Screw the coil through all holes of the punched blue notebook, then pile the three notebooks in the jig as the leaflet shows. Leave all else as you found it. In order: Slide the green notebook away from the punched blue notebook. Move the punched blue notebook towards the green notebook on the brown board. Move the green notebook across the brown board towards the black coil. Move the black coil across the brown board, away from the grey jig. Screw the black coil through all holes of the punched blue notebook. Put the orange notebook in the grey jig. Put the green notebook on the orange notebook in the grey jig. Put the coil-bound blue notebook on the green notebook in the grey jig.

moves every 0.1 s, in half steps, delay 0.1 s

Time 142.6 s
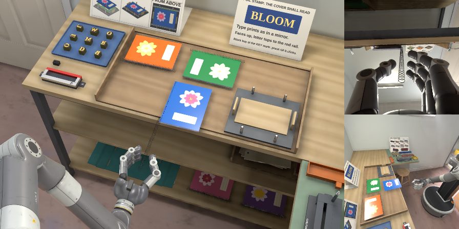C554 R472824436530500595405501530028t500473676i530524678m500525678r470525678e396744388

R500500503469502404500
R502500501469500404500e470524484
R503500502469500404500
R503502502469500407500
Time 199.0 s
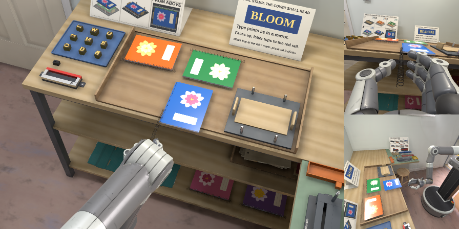C554 R476824446530500595595487470028t500473676i530524678m500525678r470524678e482729375

R499500502467502400500
R499500502468502398500e420492543
R500500500466502399500
R500500500466502399500
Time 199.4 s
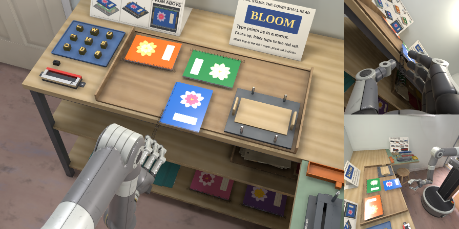C554 R476824447530500595555418483028t500473676i530524678m500525678r470524678e465726385

R500502500467502400500e412502530
R500502500467502400500
R498500499467502400500
R500500497467502400500
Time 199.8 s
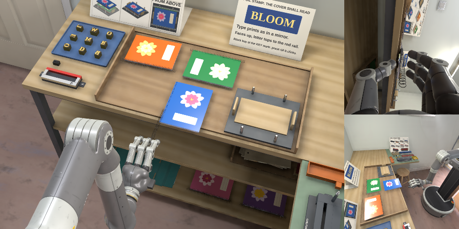C554 R476824447530500595480402506028t500473676i530524678m500525678r470524678e446727391

R500500500467502400500
R500500500467502400500
R500502500467502400500
R500502500467502400500
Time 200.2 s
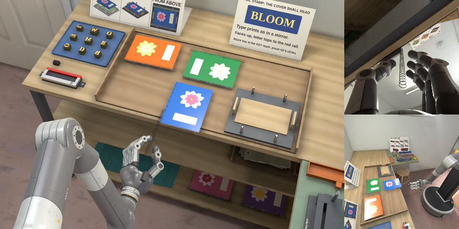C554 R476824447530500595418448526028t500473676i530524678m500525678r470524678e427730394

R498500499467502400500
R498500499467502400500
R500502497467502400500
R500502500467502400500
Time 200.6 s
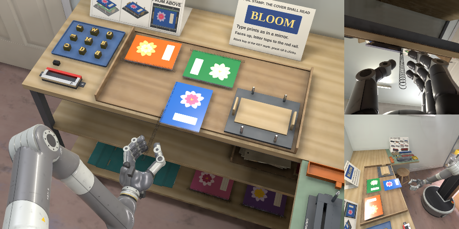C554 R476824447530500595408527529028t500473676i530524678m500525678r470524678e410737392

R500500500467502400500
R498500499469500401500e451532481
R500502497469500404500
R501502498469502404500
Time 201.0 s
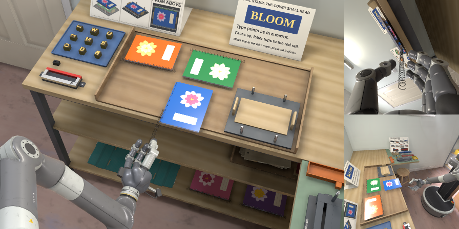C554 R476824447530500595455588514028t500473676i530524678m500525678r470524678e396745388

R500500500469502404500e461530479
R500500500469500404500
R501500498469500407500
R498502499478502434500
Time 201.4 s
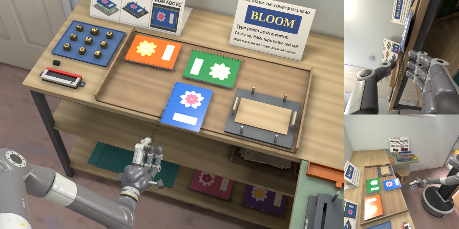C554 R476824447530500595527596491028t500473676i530524678m500525678r470524678e388752383

R498500499491502473500
hold
hold
Rt500502500i500498500m500498500r500499500
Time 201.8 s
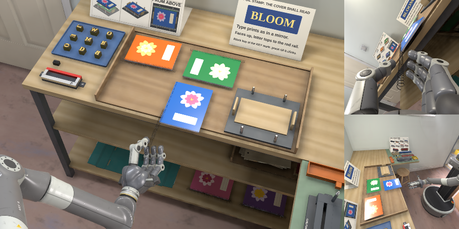C554 R476824447531500595546587485028t500473676i530524678m500525678r470524678e384755381

R500500500500500503500t500505500i500495500m500494500r500496500
R502500501502500504500i500495500
R500500500502500507500t500505500i500494500m500494500r500496500
R500500500506500515500t500505500i500494500m500494500r500496500e509490507
R500500500509500527500t500505500i500494500m500494500r500496500
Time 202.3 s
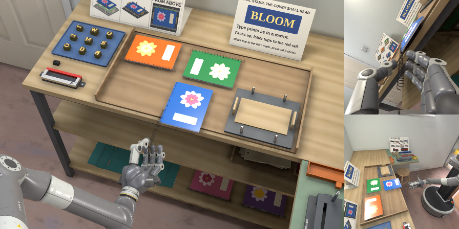C554 R476824447531500595544589486018t500477676i530520678m500519678r470521678e384755381

R502500501518500555500t500505500i500494499m500494499r500496500
R500500500527500582500t500505500i500494499m500494499r500496500
R500500500531500593500t500499500i500495500m500499499r500496500e540468524
R502500501531500596500i500496500r500496500
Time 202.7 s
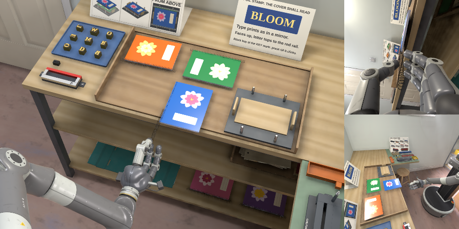C554 R476824447531500595504600499009t500482676i530513678m500515679r470516678e389751384

R502498501533500597500i500496500r500496500
R502500501533500597500m500499500r500496500e548468520
R502500501533498597500r500496500
R502500501534498599500t500501500r500496500
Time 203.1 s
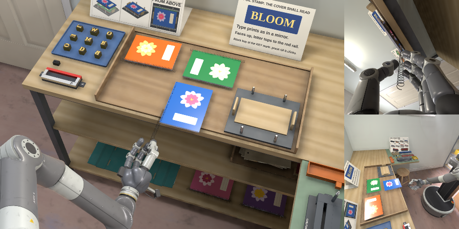C554 R476824447531500595436574521011t500480676i530508678m500515678r470512678e398743389

R500500500533498600500r500501500e563464517
R499500502533498600500t500505499i500499500m500497499r500500499
R502498501533500600500t500508497i500497499m500495498r500498499
R502500501533498600500t500510496i500496498m500494497r500496498
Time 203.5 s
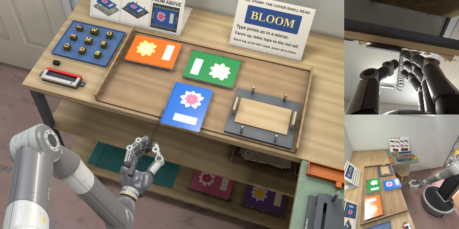C554 R476824447531500595405502531010t500481676i530507678m500515679r470510678e412736393

R502500501533498600500r500497499
R502500501533498600500i500497499m500493497r500497499
R500500500534498601500m500492498
R500500500533498600500r500499500
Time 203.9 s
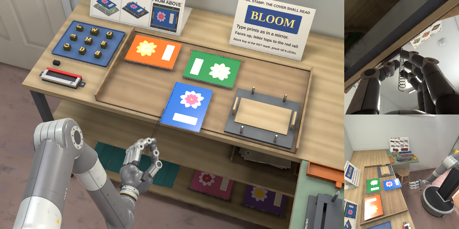C554 R476824448531500595433429522008t500484675i530503676m500515678r470507676e428730394

R502500501533498600500t500506498
R502500501532498602500m500491497
R502500501532498602500
R501500498533498600500
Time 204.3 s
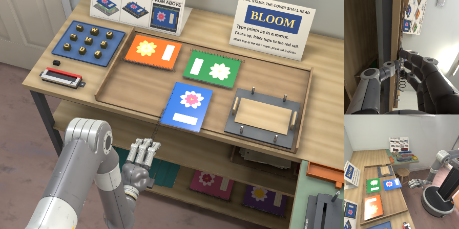C554 R476824448532500595504400498008t500484675i530502676m500515678r470506676e448726391

R501502498534498601500
R500502500534498601500e579506465
R500502500533498600500
R500502500533498600500
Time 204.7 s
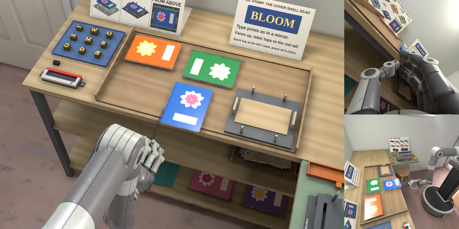C554 R476824448532500595572436475008t500484675i530502676m500515678r470506676e467726384

R501502498533498600500e573514453
R501502498533496600500
R498502499533496600500e563522450
R500500500534498601500
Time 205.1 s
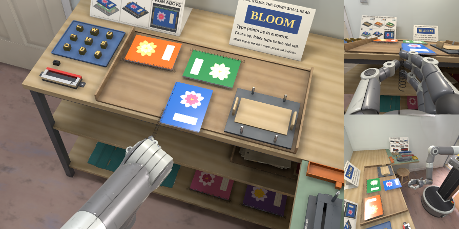C554 R476824448532500595594511469008t500484675i530502676m500515678r470506676e483730373

R500502500534498601500e552532447
R500502500531498599500
R498502499522498569500
R500502497510498529500
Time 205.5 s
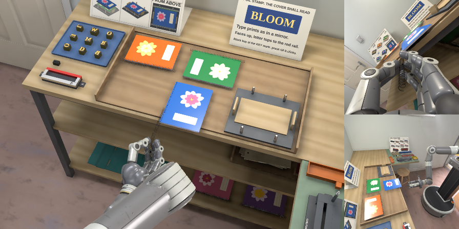C554 R476824448531500595557580481008t500484675i530502676m500515678r470506676e496737362

R498502499
hold
hold
R500500500498500499500t500503499m500496499
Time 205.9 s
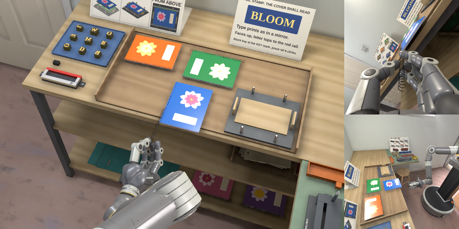C554 R476824448531500595546588485008t500484675i530502676m500515678r470506676e498739359

Rt500499500m500501500
R500500500498500496500t500498500i500502500m500502500r500502500e509504489
R500500500498500493500t500497500i500504500m500503500r500504500e511508486
R501500498497500488500t500496500i500505500m500504500r500505500
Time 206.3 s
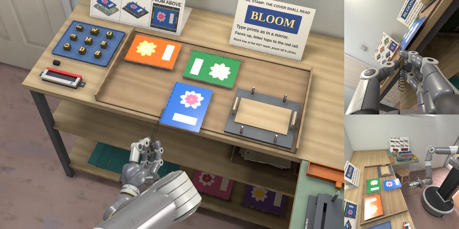C554 R476824448531500595548587484011t500482675i530502676m500516679r470506676e498739358

R500500500493500479500t500490500i500517501m500509500r500514501
R499500502485500452500i500518502m500507500r500514502
R500500500474500420500r500512502e463468547
R500500500467500403500t500498500i500508501r500507501
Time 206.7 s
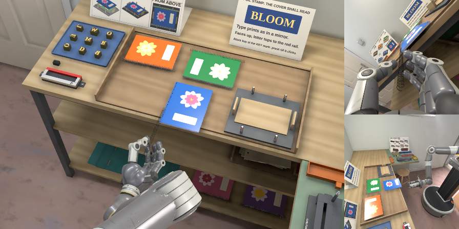C554 R476824448531500595564574479025t500475676i530516677m500523679r470517677e497738360

R499500502467500400500e440468560
R500500500467502400500i500502500
R500500500467502400500r500501500
R498502499467502400500e432480551
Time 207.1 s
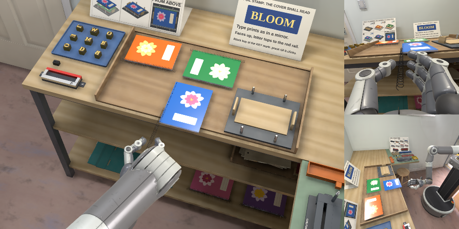C554 R476824448530500595595503470029t500473676i530523678m500525679r470524678e485730372

R500500500467500400500
R499500502466502399500
R500500500467502400500
R500500500468502398500
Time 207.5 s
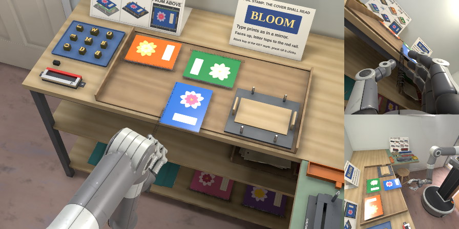C554 R476825448530500595567429479029t500473676i530524678m500525679r470524678e469726383

R500500500468502398500
R500500500467502400500e399504534
R498500499467502400500
R497500500467502400500
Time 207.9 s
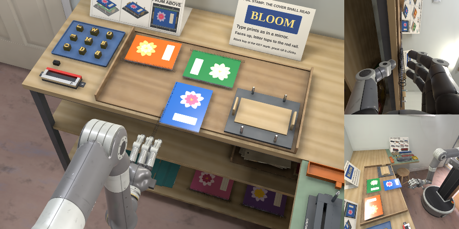C554 R476824448530500595496400501029t500473676i530524678m500525679r470524678e451726390

R500500500467502400500
R501502498467502400500
R498500499467502400500
R498502499467502400500
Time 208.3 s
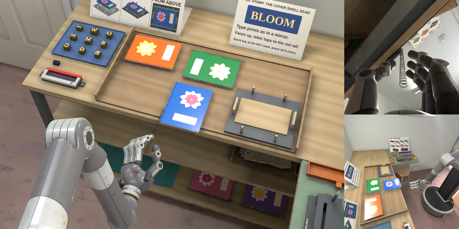C554 R476824448529500596427435522029t500473676i530524678m500525679r470524678e431729394

R500502497470502400500
R501502498468502398500
R501502498467502400500
R498500499467502400500
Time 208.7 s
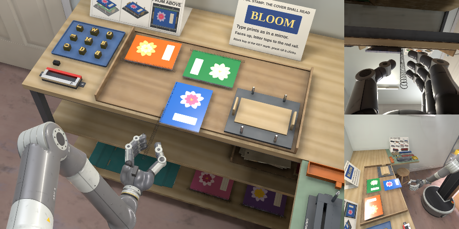C554 R476824448529500596405511529029t500473676i530524678m500525679r470524678e413736393

R500500497469502401500e441532484
R501502498467502400500
R501504498467502400500
R498502499469502401500e452532480
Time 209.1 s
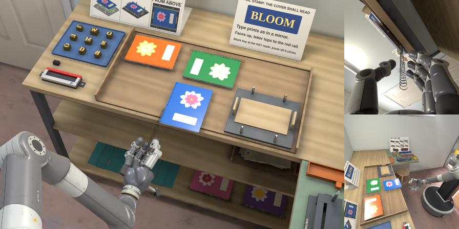C554 R476824448530500595443580518029t500473676i530524678m500525679r470524678e399743389

R498500499470502402500
R501500498469500404500
R500502500469500404500e462530477
R500500500477500426500
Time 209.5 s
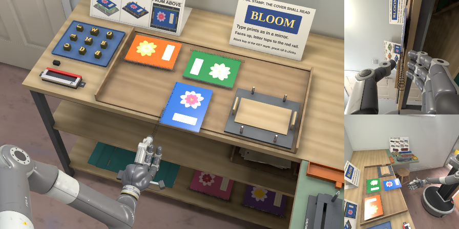C554 R476824448530500595514599495029t500473676i530524678m500525679r470524678e389751384

R500500500489500466500
R501500498496502492500
hold
hold
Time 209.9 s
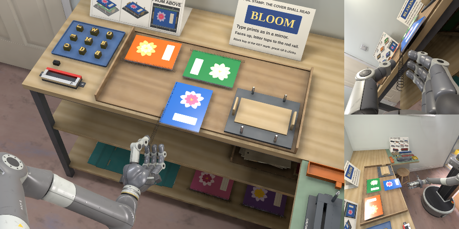C554 R476824448530500595547587485029t500473676i530524678m500525679r470524678e386754382

R500502500502500501500t500504500i500496500m500494499r500495500
R500500500502500504500
R500500500501500506500t500504500i500496500m500494499r500495500
R498500499502500507500t500504500i500496500m500495500r500495500
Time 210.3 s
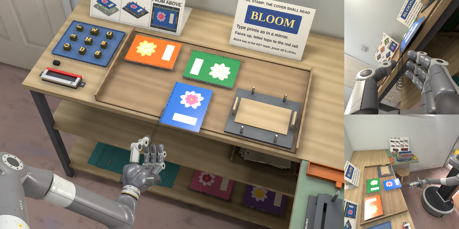C554 R476824448530500595546588485023t500475676i530522678m500521678r470521678e386754382

R500500500504500514500t500504500i500496500m500495500r500495500
R500500500509500527500t500504500i500496500r500495500
R500500500519500556500t500504500i500496500m500495500r500495500
R502500501527500582500t500504500i500496500m500495500r500495500e534470522
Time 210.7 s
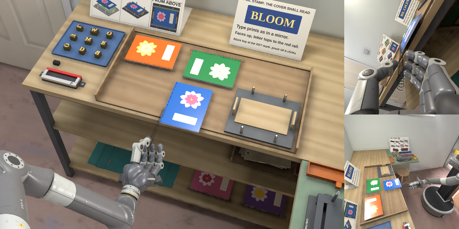C554 R476824448530500595534593489013t500479675i530517678m500516678r470516678e387753383

R502498501531500593500t500504500i500496500m500495500r500495500
R502500501531500596500t500499500i500496500m500501500r500495500e545466523
R502500501531500599500i500496500m500501499r500495500
R502498501533500600500i500496500
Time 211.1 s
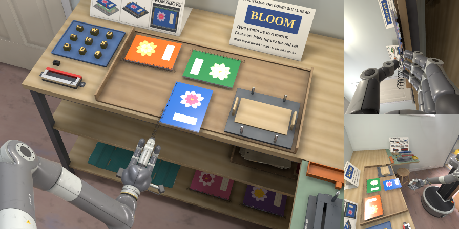C554 R476824448531500595467594510010t500481676i530513678m500514679r470510678e395746388

R502500501533498600500i500496500e559466519
R502500501533498600500i500499500
R502500501533500600500t500504499m500498500r500498499
R500500500533498600500t500508498i500499499m500496499r500497499
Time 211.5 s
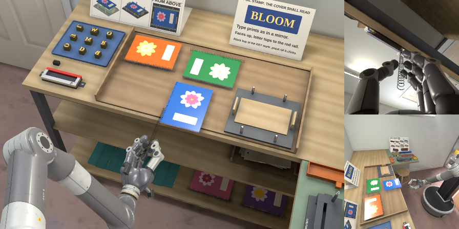C554 R476824448531500595413540528012t500480676i530509678m500515678r470507678e407738392

R500500500533498600500t500510496i500497498m500495498r500495498e579468509
R502500501533498600500t500508497m500495498
R502498501532498602500t500507497i500497499m500493498
R499500502532498602500t500506498
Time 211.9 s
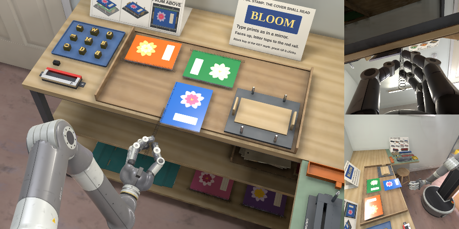C554 R476824448531500595413460528008t500484675i530507676m500515678r470503677e424732394

R502500501533498600500m500492498
R503500500533498600500
R502500501533498600500r500499500
R500500500532498602500e584494477
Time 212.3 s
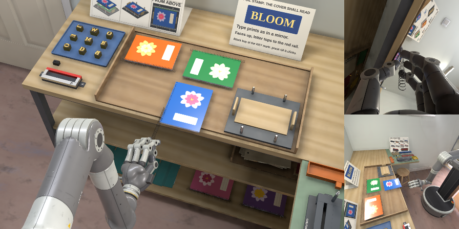C554 R476824449531500595468406510008t500484675i530506676m500515678r470502676e442727392

R502500501532498602500
R502500501533498600500
R501500498533498600500e581506465
R501502498532498602500
